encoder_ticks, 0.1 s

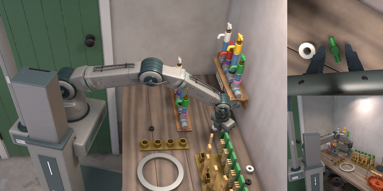R joints 86 69 10 55 0 44 -41, 208 -711 795, 19 -18 -97, -66 -75 1, 36. Torso joints 524. Base. Camera -893 -564 1898, 75 17 -64, 23 -97 1
3022,2837,2165,2673,2047,2552,1577,36,524,0,0,2048

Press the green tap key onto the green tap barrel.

3021,2849,2164,2672,2047,2542,1575,36,524,0,0,2048
